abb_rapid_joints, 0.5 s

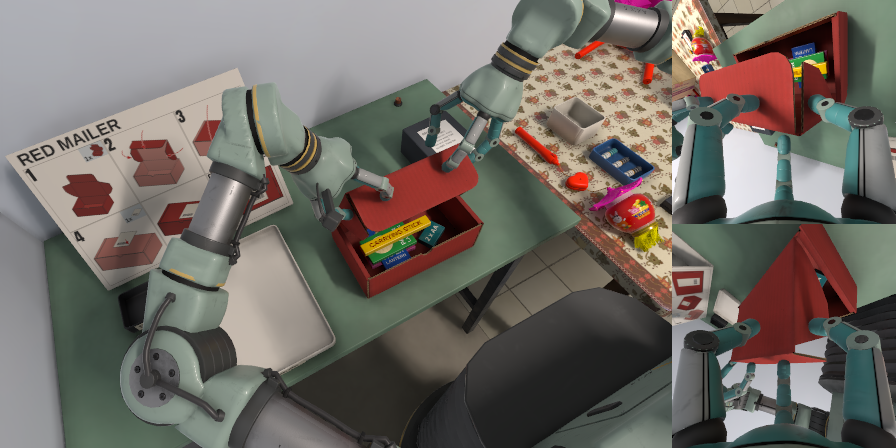R joints 102 33 -81 93 -91 92 20, 505 -41 207, -3 53 -85, -97 -23 -11, 63, tips 0 -39 146, 35 20 147, -34 19 146. L joints 93 40 -67 92 -101 109 125, 506 127 206, -4 -52 -85, -23 83 -50, 63, tips 0 39 147, 34 -20 147, -34 -19 147. Torso joints 239. Base. Camera 163 302 707, 52 -19 -83, -45 -89 -8
T_ROB_R: MoveAbsJ [101.6,32.7,-80.7,92.8,-90.8,92.2,19.6], vmax, fine, tool0;
T_ROB_R: g_MoveTo 63.0;
T_ROB_R: Set_thumb [0.0,-39.0,146.2];
T_ROB_R: Set_index [34.9,19.8,146.5];
T_ROB_R: Set_middle [-34.2,19.4,146.2];
T_ROB_L: MoveAbsJ [93.4,40.5,-67.5,91.9,-101.1,109.3,124.8], vmax, fine, tool0;
T_ROB_L: g_MoveTo 62.6;
T_ROB_L: Set_thumb [0.0,39.3,146.7];
T_ROB_L: Set_index [34.1,-20.3,146.5];
T_ROB_L: Set_middle [-33.8,-19.3,146.9];
Set_torso [238.7];
Set_base [0.0,0.0,0.0];

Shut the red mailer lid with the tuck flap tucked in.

T_ROB_R: MoveAbsJ [108.4,28.7,-89.3,110.0,-108.1,92.1,38.1], vmax, fine, tool0;
T_ROB_R: g_MoveTo 61.5;
T_ROB_R: Set_thumb [0.0,-39.3,146.3];
T_ROB_R: Set_index [32.9,18.7,146.5];
T_ROB_R: Set_middle [-34.4,19.8,146.5];
T_ROB_L: MoveAbsJ [97.1,40.7,-74.1,113.3,-117.7,108.1,140.9], vmax, fine, tool0;
T_ROB_L: g_MoveTo 60.5;
T_ROB_L: Set_thumb [0.0,37.6,146.7];
T_ROB_L: Set_index [33.6,-19.1,146.5];
T_ROB_L: Set_middle [-33.4,-19.8,147.2];
Set_base [-0.1,0.0,0.0];
